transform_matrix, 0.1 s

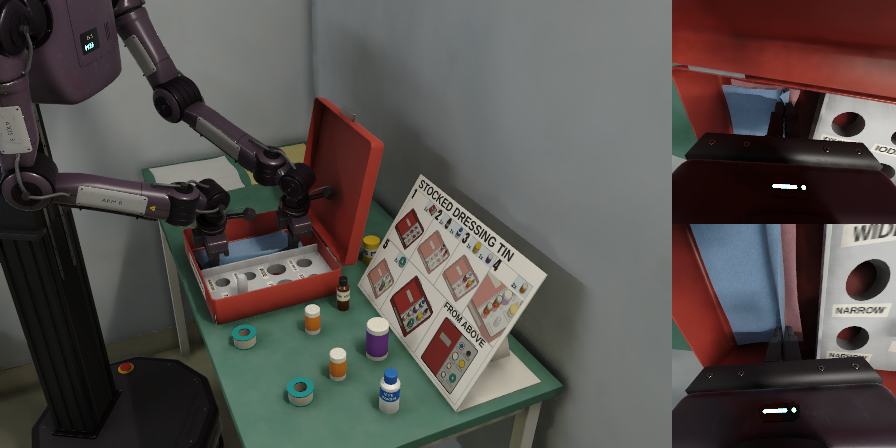R 318 9 32, -12 21 -97, 48 -84 -24, 3. L 493 109 33, -12 21 -97, 48 -84 -25, 2. Base. Camera 750 -1185 868, -10 86 -51, 99 11 0
right matrix: 0.867 0.483 -0.124 0.318 0.498 -0.842 0.205 0.009 -0.005 -0.240 -0.971 0.032; gripper: 0.003
left matrix: 0.867 0.483 -0.125 0.493 0.499 -0.840 0.212 0.109 -0.002 -0.246 -0.969 0.033; gripper: 0.002
base: 0.000 0.000 0.000

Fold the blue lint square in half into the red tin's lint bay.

right matrix: 0.867 0.482 -0.127 0.320 0.498 -0.838 0.222 0.004 0.001 -0.256 -0.967 0.026; gripper: 0.006
left matrix: 0.867 0.482 -0.127 0.495 0.499 -0.838 0.221 0.103 0.000 -0.254 -0.967 0.027; gripper: 0.000
